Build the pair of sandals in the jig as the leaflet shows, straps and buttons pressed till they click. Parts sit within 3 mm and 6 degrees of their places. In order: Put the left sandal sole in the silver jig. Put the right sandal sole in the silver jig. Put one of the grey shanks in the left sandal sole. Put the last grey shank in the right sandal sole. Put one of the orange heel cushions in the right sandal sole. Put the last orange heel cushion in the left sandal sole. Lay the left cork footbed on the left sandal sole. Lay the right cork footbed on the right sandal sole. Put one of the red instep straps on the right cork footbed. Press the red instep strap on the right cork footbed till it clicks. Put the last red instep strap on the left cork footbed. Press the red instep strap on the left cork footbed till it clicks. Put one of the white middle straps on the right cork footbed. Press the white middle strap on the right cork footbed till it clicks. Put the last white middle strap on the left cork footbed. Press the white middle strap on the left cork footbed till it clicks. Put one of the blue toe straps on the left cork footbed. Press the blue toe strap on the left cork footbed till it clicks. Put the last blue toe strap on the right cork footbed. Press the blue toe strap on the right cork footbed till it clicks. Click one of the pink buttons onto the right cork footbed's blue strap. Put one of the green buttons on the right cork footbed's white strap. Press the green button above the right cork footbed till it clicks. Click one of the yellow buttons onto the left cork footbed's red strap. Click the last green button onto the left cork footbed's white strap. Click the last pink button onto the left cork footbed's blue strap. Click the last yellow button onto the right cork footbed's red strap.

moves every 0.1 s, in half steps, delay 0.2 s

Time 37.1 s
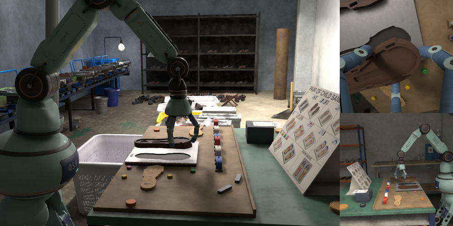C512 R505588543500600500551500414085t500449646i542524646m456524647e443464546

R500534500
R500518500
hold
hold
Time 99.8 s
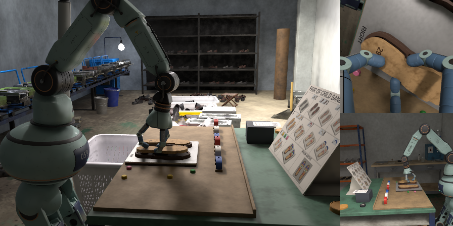C512 R483598546479598502597521488039t500472633i525512633m475512633e448466561

R500504500
R500504500
R500504500
hold
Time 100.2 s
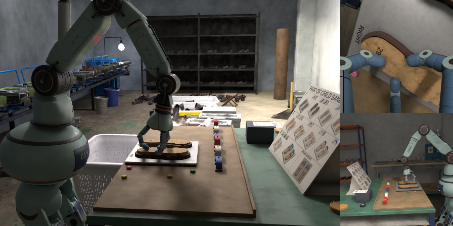C512 R483600546478598501597522488039t500472633i525512633m475512633e449468561

hold
R496500498500494500500
R495500497500488500500
hold
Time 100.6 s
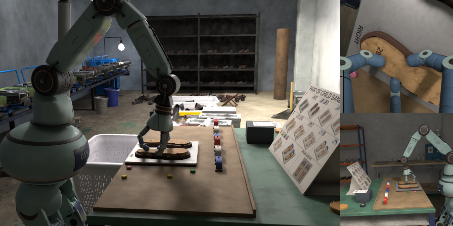C512 R483600546478598501597522488039t500472633i525512633m475512633e449468561

R498500499500496500500
hold
hold
hold
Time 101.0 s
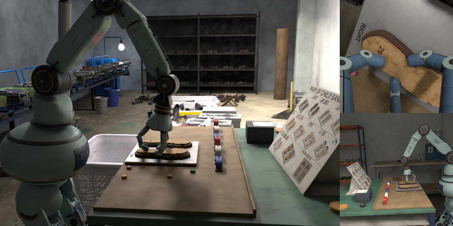C512 R483600546478598500597522494039t500472633i525512633m475511633e449467561

hold
R500500500
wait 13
R500494500
R498490499
R498492499
hold
R500500500
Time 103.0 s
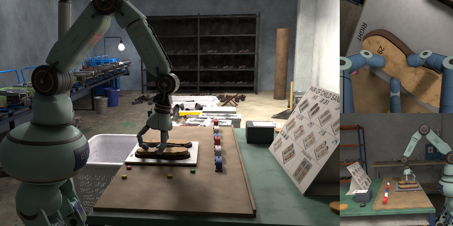C512 R483599546478598500597521494039t500472633i525512633m475511633e448467561

Rm507499497
hold
hold
hold
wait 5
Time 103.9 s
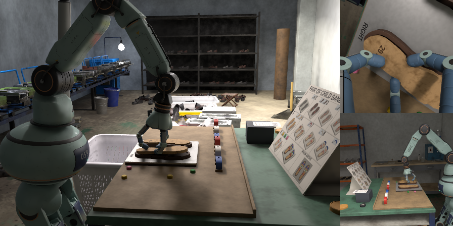C512 R483599546478598500597522494039t500472633i525512633m476511632e448467561

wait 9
R497502496511494496500
R495504496519490494500
R495504496513492495500
R496504498504496500500
hold
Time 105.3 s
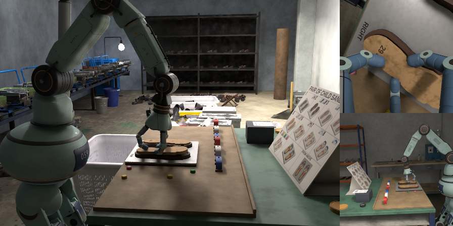C512 R483599546481598506598519499039t500472633i525513633m476511632e447467559

R498504499
R498506499
R498508499
hold
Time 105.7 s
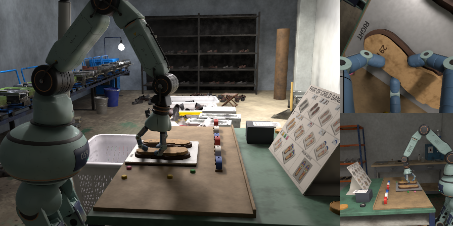C512 R482600545481598508598519501040t500472633i525514633m476511632e448467559

hold
R498498499
R498494499
hold
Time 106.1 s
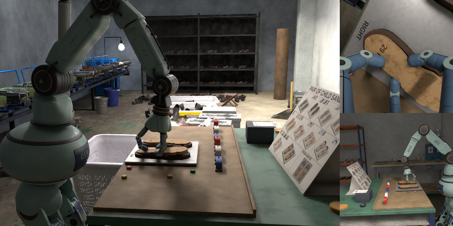C512 R482600545481598508598519501039t500472633i525513633m476510632e448467559

R498498499
hold
hold
hold
R500500500
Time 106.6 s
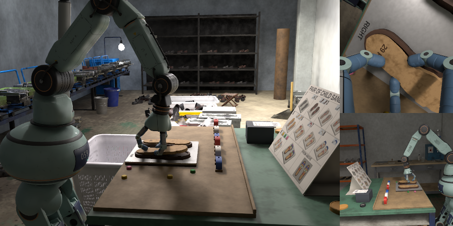C512 R482599545481598508598519501040t500472633i525513633m475511632e447467559

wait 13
R502500501495498511500
R502498501491498518500
R502500501494498513500
R500502500
R500502500
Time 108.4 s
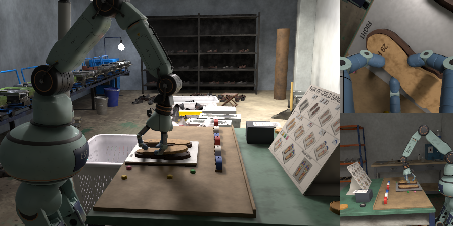C512 R482599545474596505597526501040t500472633i525513633m476511632e450469560

R500504500
R500506500
hold
R500502500
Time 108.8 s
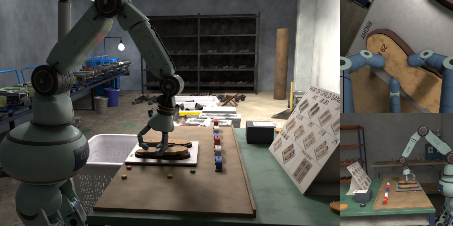C512 R483600545472596504596528501039t500472633i525513633m476511632e451470560

hold
Ri492497497
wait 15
R498496499
R498492499
R500492500
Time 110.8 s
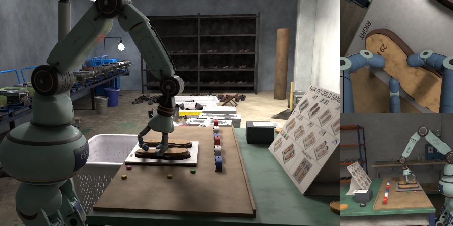C512 R483600546472596504596528501039t500472633i525513633m475510632e451470560

hold
R500500500
hold
hold
hold
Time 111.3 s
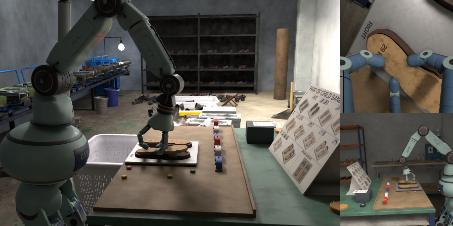C512 R483599546472596504596528501039t500472633i525513633m475510632e450469560

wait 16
R496502498508496502500
R495504496517492502500
R495504496513494500500
hold
R497502501
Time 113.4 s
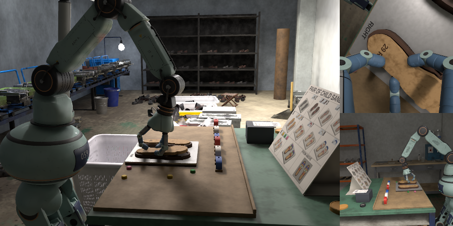C512 R482600545471595509596528505040t500472633i525513633m475510632e451470558

R497504501
R498506499
R498508499
hold
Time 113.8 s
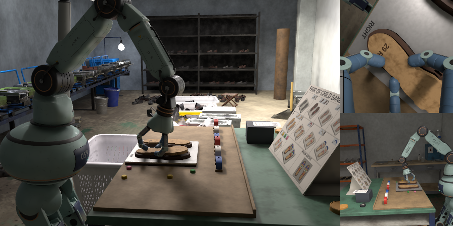C512 R482600545472595510596528507040t500472633i525514633m476510632e451470558

hold
hold
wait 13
R497500501
R496494500
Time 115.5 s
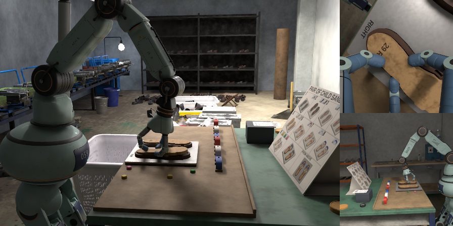C512 R482600545472595510596527507039t500472633i526513633m476509631e451470558

hold
R498498499
hold
hold
